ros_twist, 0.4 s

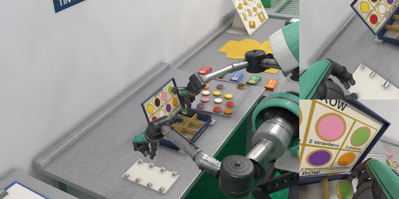R 560 -81 65, -1 0 -100, 77 -64 0, 25, tips 15 19 124, 15 74 125, 6 44 66, -10 42 59, -21 41 54. L 486 360 130, 0 -1 -100, -93 36 0, 14, tips 15 -32 124, 23 -62 126, 7 -61 125, -10 -40 66, -21 -39 59. Base. Camera -230 1365 1089, 49 -71 -50, -84 -53 -7

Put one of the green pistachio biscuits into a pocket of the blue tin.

right_twist: {linear: {x: 0.002, y: 0.000, z: -0.021}, angular: {x: 0.00, y: 0.00, z: 0.00}}
right_gripper: {position: 0.011}
right_thumb: {thumb_x: 0.000, thumb_y: 0.000, thumb_z: 0.000}
right_index: {index_x: 0.000, index_y: 0.000, index_z: 0.000}
right_middle: {middle_x: 0.000, middle_y: 0.000, middle_z: 0.000}
right_ring: {ring_x: 0.000, ring_y: 0.000, ring_z: 0.000}
right_little: {little_x: 0.000, little_y: 0.000, little_z: 0.000}
left_twist: {linear: {x: 0.000, y: 0.000, z: 0.000}, angular: {x: 0.00, y: 0.00, z: 0.00}}
left_gripper: {position: 0.014}
left_thumb: {thumb_x: 0.000, thumb_y: 0.000, thumb_z: 0.000}
left_index: {index_x: 0.000, index_y: 0.000, index_z: 0.000}
left_middle: {middle_x: 0.000, middle_y: 0.000, middle_z: 0.000}
left_ring: {ring_x: 0.000, ring_y: 0.000, ring_z: 0.000}
left_little: {little_x: 0.000, little_y: 0.000, little_z: 0.000}
cmd_vel: {linear: {x: 0.000, y: 0.000}, angular: {z: 0.000}}
